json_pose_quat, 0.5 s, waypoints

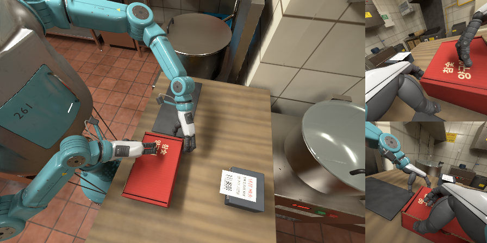R 407 13 90, 8 53 -84, 100 0 9, 56, tips 15 11 124, 21 83 125, 4 80 125. L 529 72 44, -23 -30 -93, -71 70 -5, 70, tips 15 -4 124, 21 -89 125, 4 -89 125. Camera 605 -188 649, -12 50 -85, 97 23 -1
{"right": {"position": [0.407, 0.013, 0.090], "rotation": [0.164, -0.670, -0.688, -0.226], "gripper": 0.056, "thumb": [0.015, 0.011, 0.124], "index": [0.021, 0.083, 0.125], "middle": [0.004, 0.080, 0.125]}, "left": {"position": [0.529, 0.072, 0.044], "rotation": [0.165, 0.377, -0.906, 0.097], "gripper": 0.070, "thumb": [0.015, -0.004, 0.124], "index": [0.021, -0.089, 0.125], "middle": [0.004, -0.089, 0.125]}}

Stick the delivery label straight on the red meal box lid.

{"right": {"position": [0.450, 0.003, 0.140], "rotation": [0.122, -0.661, -0.696, -0.253], "gripper": 0.037, "thumb": [0.015, 0.021, 0.124], "index": [0.021, 0.073, 0.125], "middle": [0.004, 0.071, 0.125]}, "left": {"position": [0.539, 0.075, 0.114], "gripper": 0.036, "thumb": [0.015, -0.021, 0.124], "index": [0.021, -0.073, 0.125], "middle": [0.004, -0.073, 0.125]}}
